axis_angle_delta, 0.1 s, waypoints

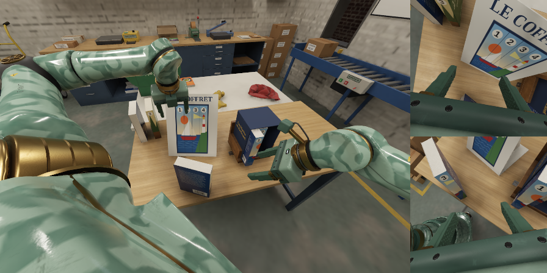R 392 87 214, -8 61 -79, 99 15 1, 80. L 367 431 263, 16 22 -96, 82 -57 1, 80. Base. Head 41 46. Camera 106 53 582, 53 45 -71, 65 -76 0

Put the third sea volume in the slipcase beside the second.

right position: -3.3 3.8 0.0; rotation: 0.07 0.02 1.00 7.0
left position: -1.0 5.7 0.0; rotation: -0.44 0.53 0.72 1.4
base: 0.0 0.0 0.0
